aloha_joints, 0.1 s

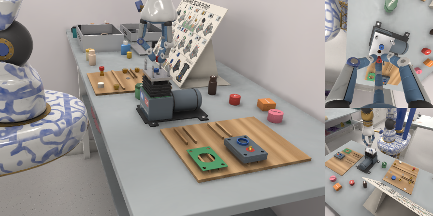R joints 4 4 4 116 0 60 11, 418 5 175, 1 1 -100, 98 -19 0, 10, tips 0 -12 146, 12 7 146, -11 6 147. Torso joints 541. Base. Camera 167 -825 406, 28 87 -40, 96 -29 3
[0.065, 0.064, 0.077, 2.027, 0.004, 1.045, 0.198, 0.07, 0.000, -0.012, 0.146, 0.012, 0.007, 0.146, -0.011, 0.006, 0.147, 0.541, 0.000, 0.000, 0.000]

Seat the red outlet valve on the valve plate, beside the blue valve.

[0.062, 0.073, 0.078, 2.040, -0.003, 1.024, 0.205, 0.00, 0.000, -0.005, 0.142, 0.001, 0.001, 0.140, 0.000, 0.000, 0.141, 0.541, 0.000, 0.000, -0.001]
